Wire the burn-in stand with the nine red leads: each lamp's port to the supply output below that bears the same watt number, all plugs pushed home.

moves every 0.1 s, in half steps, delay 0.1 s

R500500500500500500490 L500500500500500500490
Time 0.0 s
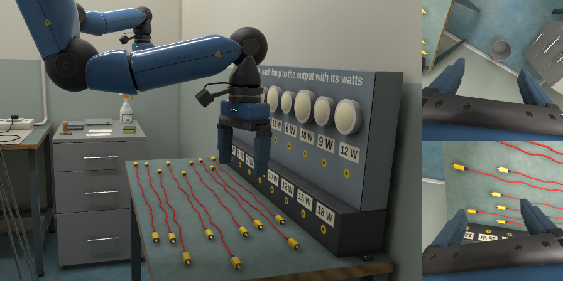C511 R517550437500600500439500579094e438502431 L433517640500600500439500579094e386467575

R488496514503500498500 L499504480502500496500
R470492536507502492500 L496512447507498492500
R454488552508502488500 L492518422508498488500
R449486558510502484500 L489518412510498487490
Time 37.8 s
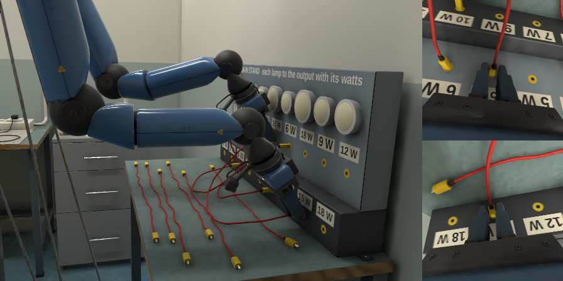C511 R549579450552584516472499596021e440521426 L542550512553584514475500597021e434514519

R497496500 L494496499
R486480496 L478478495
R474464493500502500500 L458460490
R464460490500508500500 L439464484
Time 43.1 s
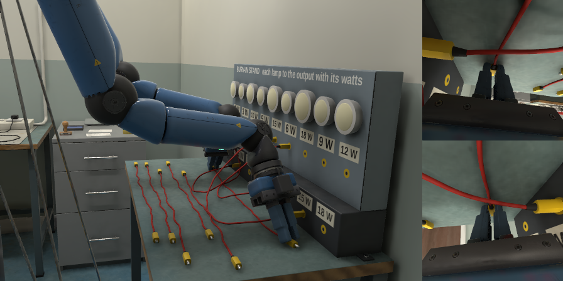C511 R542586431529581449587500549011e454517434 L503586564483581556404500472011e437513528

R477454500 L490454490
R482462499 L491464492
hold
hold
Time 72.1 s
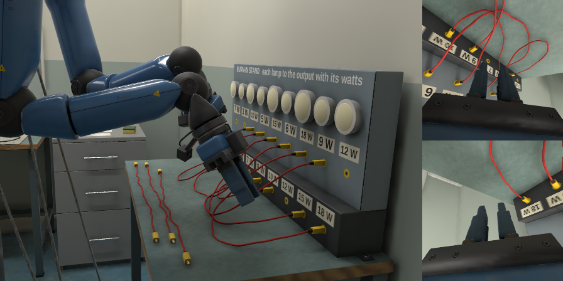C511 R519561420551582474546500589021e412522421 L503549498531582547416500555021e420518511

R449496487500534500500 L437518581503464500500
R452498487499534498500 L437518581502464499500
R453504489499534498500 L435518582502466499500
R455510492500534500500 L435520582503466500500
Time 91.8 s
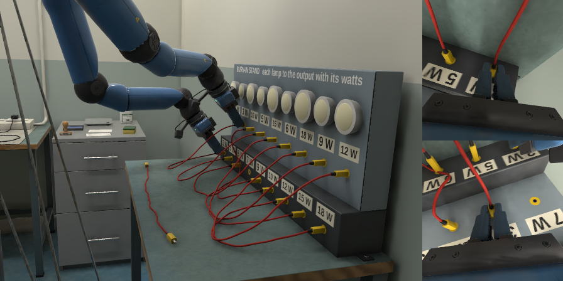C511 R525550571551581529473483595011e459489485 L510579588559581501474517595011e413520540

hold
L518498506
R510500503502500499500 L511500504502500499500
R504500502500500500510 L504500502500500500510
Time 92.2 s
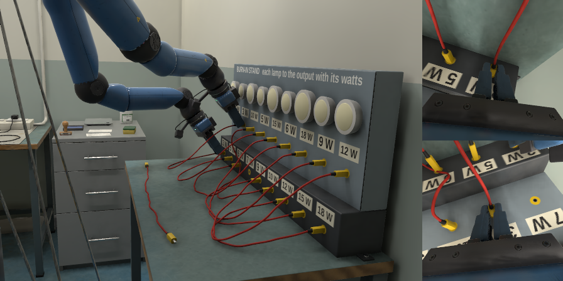C511 R525550571551581529473483595011e459489485 L510579588559581501474517595011e413520540

R503502500 L503502500
L503502500502498499500
hold
L503502500
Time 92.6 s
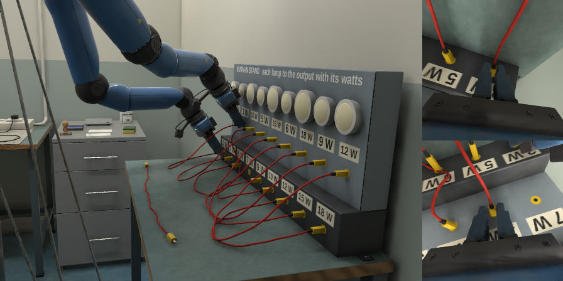C511 R526550571551581529473484595021e458489485 L510578588558581502474517595018e413520539

hold
R494494499 L494494499
R478478492 L483478498
R461462483 L469462496
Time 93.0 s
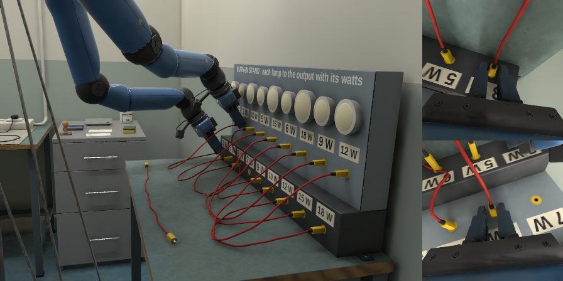C511 R526550571551581529473484595021e458490484 L510579588558581502473517595021e413520539

R443464479 L457458491500494500500
R429476478 L450462486500490500500
R422488470499502498500 L445464482503486500500
R422498457497506500500 L439466482503484500500
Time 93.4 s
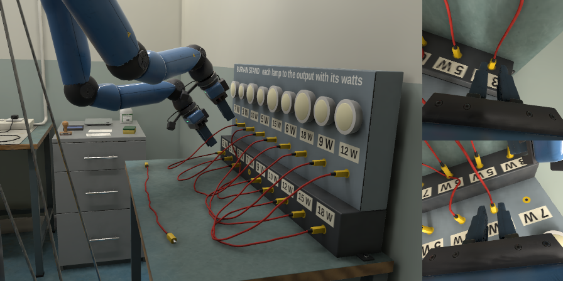C511 R514543567551581529473483595021e450500477 L502570586558581505470517594021e405522534

R439506436497512500500 L437472479501478502500
R460512414497516500500 L437478479503472500500
R477518401497520500500 L447488481503470500500
R486522396497524500500 L458496485504470502500
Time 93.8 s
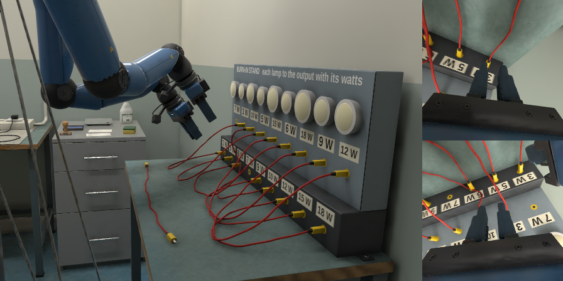C511 R501544553554581524480485597021e441510466 L488564582556581516454514588021e392523524

R489522396497526500500 L463500489504470502500
R490522398496528498500 L463502489501470502500
R490520398494530499500 L461504490501470502500
R489520396494532499500 L461502490504470502500
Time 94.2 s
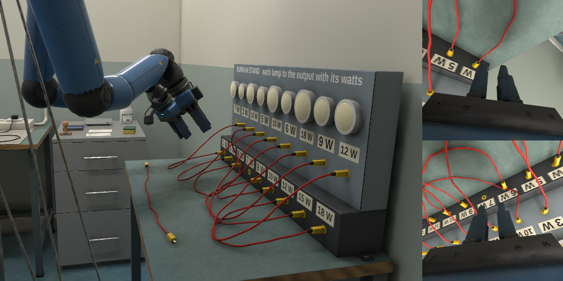C511 R498548531557581512498486599021e436518451 L479564579550581530435512575021e382521518

R489522396494534499500 L461502490504470502500
R489522396496534501500 L463502489502468503500
R489520396496534501500 L463502489502468503500
R490520398496534501500 L463502489502470503500
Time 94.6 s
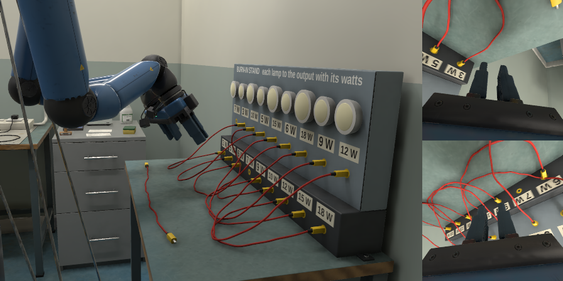C511 R496553508558581496522489597021e431521439 L470564577540581543419509558021e375520517

R490520398496534501500 L464504487501470504500
R489520396494532499500 L466506486501468504500
R488520397494532502500 L469508486501468502500
R489520399494534502500 L470510485501470502500
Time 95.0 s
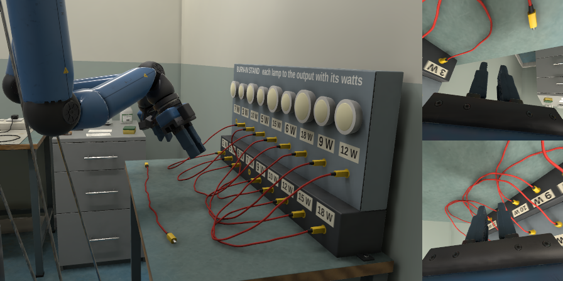C511 R494557486555581479545492589021e427523427 L462565574526582552407506537021e371519519

R490520401496534501500 L471512482502470503500
R489520399497532502500 L472516481501470504500
R484524400497532502500 L477518480501470504500
R480528404494534502500 L480520478501468504500
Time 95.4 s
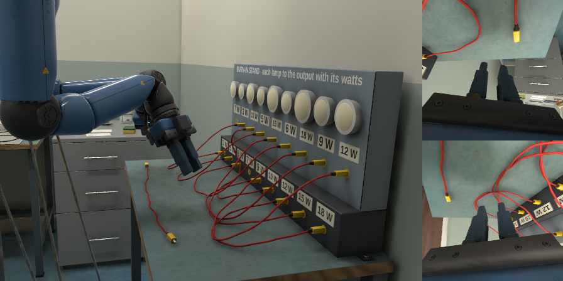C511 R491562463546581464566496575021e421523418 L456568570512581557401504515021e370519522

R471536416494532502500 L481522476500468503500
R466544428497530502500 L480524475498470504500
R460546440497528502500 L482526474499470506500
R461542451497524502500 L484524477501472504500
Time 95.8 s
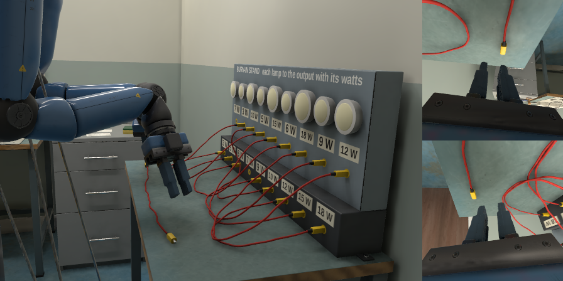C511 R485570444534581452582499557021e415521411 L452572565496581558400502491021e374520525

R476526470498516501500 L492514486500482503500
R493508491 L496504495
hold
L500500500499500498500
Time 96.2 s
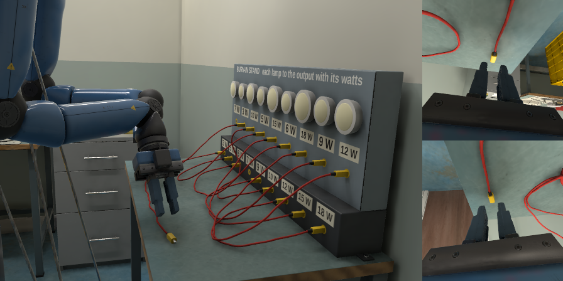C511 R480576437527581447589500546021e412521408 L449576561486581558402499478021e378521526

hold
R500502500 L498502501
R504514492 L496514508
R508526484 L495526517
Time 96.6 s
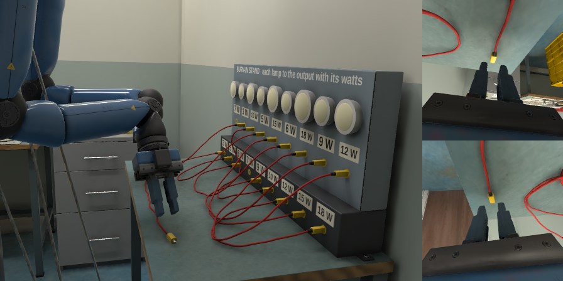C511 R480576438527581447589500546021e412521408 L449576562487581557403500478021e377521526

R508532481503498500500 L495530519500498500500
R508532484 L495530517
R506528488 L497530512
R504524492 L497524510
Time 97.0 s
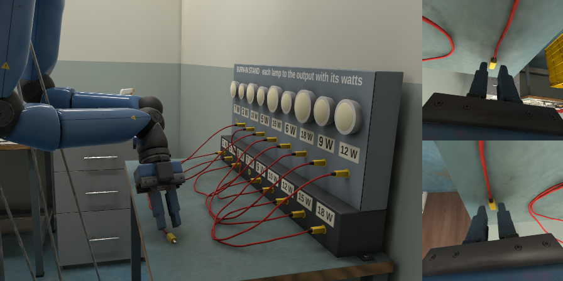C511 R482583434527581448588500547021e410520408 L448582565486581557403500477021e378521525

R502514496 L498512504
L498504501
R500500500500500500500
R500500500500500500479 L500500500500500500479
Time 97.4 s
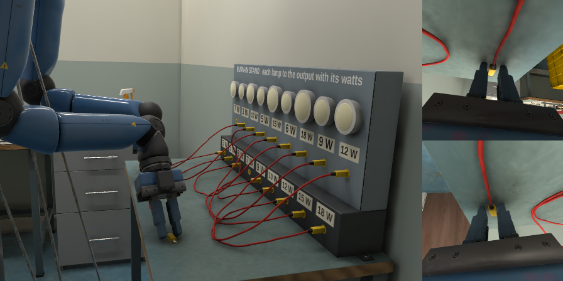C511 R482586433527581449588500547021e410520409 L448586567486581557403500477021e378521525

hold
hold
hold
hold
hold
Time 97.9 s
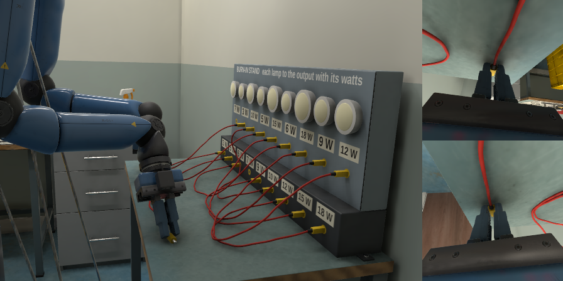C511 R482586433527581448588500547011e410520409 L448586567486581557403500477011e378521525

R500496500 L500496500
R500474503 L502474496
R498454504 L502454493
R498466504 L499466496
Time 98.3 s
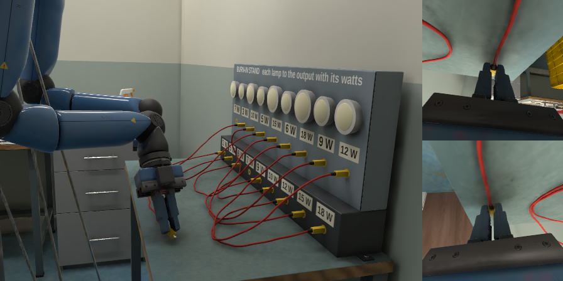C511 R482582433527581449588500547011e410520408 L448582566487581557403500477011e378521525

R498488501 L499488498
hold
hold
R519474521500486500500 L516484508500516500500
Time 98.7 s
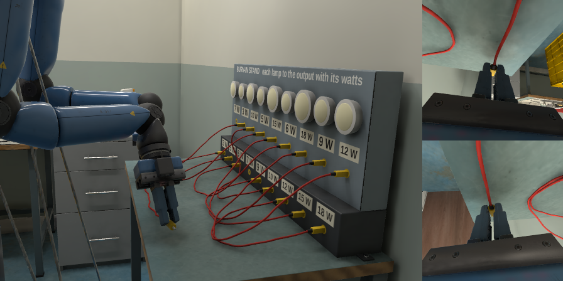C511 R482579433527581449588500547011e410520408 L448579566486581557403500477011e377521525

R536448545500472500500 L533466512500530500500
R539444559500468500500 L537462514500536500500
R534454562500468500500 L537464514500536500500
R529464572500466500500 L540464515500536500500
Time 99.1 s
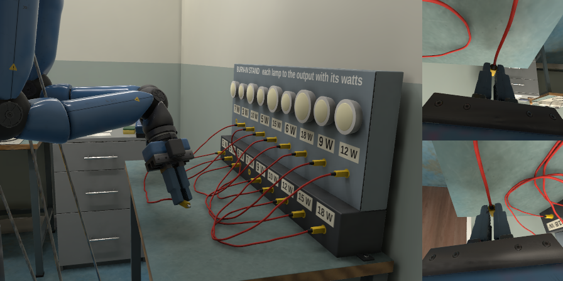C511 R489569443537581455577500563011e413521410 L455573568499581558400500499011e376521524

R524472578500466500500 L542466515500536500500
R520480583500466500500 L542468515502534499500
R516484587500466500500 L542470515502534499500
R516486587500466500500 L544470516500536500500
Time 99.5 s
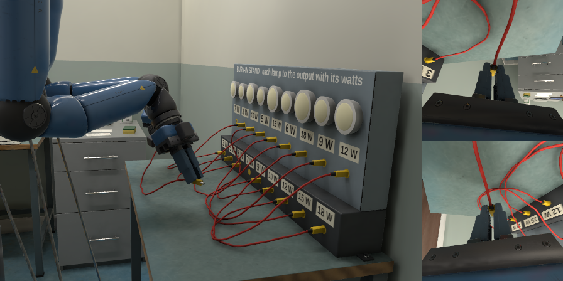C511 R494564461547581465559501581011e419522415 L464565571514581557403500525011e377521523

R516488587501466502500 L544472516499536498500
R517494589501468502500 L545474515499536498500
R518498588502468499500 L546476517500536500500
R520502586502466499500 L548476515500536500500
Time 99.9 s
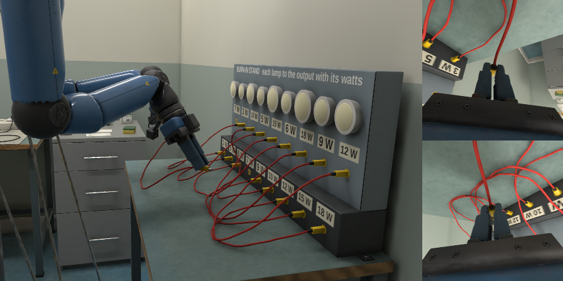C511 R497562481554581478537501593011e425523423 L474559575530581550414500551011e380521522

R521506588501466502500 L548478515500536500500
R523510587501466502500 L546480517500536500500
R523514584501466502500 L548482518500534500500
R525518580500466500500 L549484517500534500500
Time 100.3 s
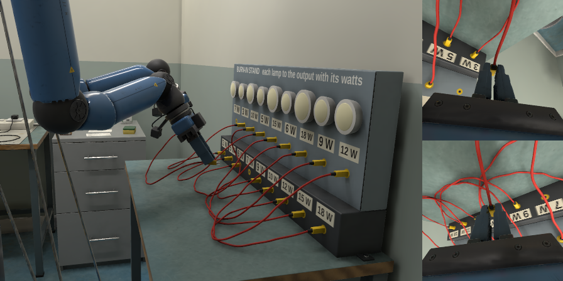C511 R502564500557582493512501599011e430522433 L484555579542582540431500572011e387522523

R527526573502466499500 L549484517500536500500
R535540557503466500500 L552484520500536500500
R542550546501468502500 L556486519500536500500
R544550549500474500500 L565490520500536500500
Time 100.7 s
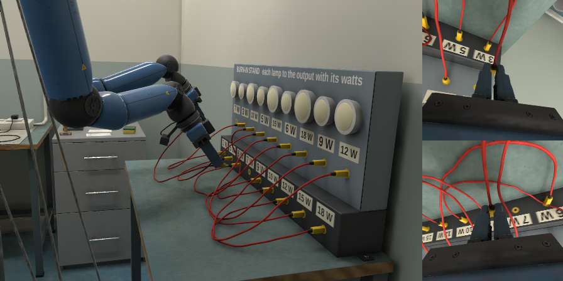C511 R509571514557582508486501599011e434521440 L496552583551581527453500588011e397523527

R541544552500480500500 L570492524500532500500
R526528543501488502500 L555496521500524500500
R515512529 L533498512500514500500
R504502512502498499500 L512498503500506500500
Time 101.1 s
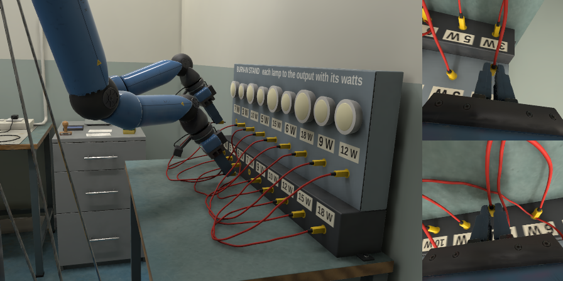C511 R516579525555582515474500596011e441518449 L509551588555582516472500596011e410521536

hold
R498498497
hold
hold
